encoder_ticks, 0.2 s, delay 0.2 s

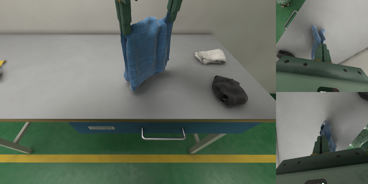R joints 141 15 -94 62 -116 122 61, 665 -102 370, 17 3 -99, -81 -56 -15, 3. L joints 143 14 -86 81 153 -125 58, 572 32 371, 17 -1 -99, 82 55 14, 2. Torso joints 100. Base. Head 0 50. Camera 267 0 485, 64 0 -77, 0 -100 0
3656,2222,983,2750,732,3441,2742,3,3669,2204,1065,2971,3783,621,2704,2,100,0,0,2048,2047,2617

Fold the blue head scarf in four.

3656,2257,984,2773,721,3458,2844,0,3636,2174,1095,2899,3769,573,2574,0,100,0,0,2048,2047,2617
